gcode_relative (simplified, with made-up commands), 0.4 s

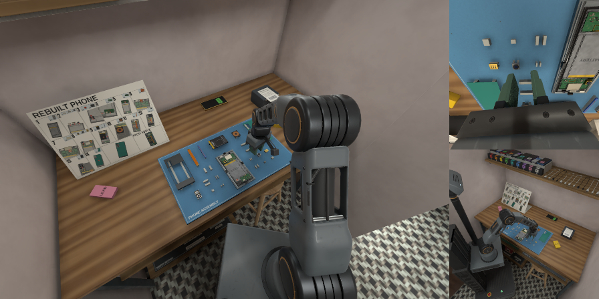R 516 121 63, 1 0 -100, -76 65 -1, 26. Base. Head 10 53. Camera 13 179 696, 60 10 -80, 17 -99 0

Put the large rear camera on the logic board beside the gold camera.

G91 G1 X6.8 Y-10.4 Z-8.8 A0.0 B0.2 C-6.8 S25.9
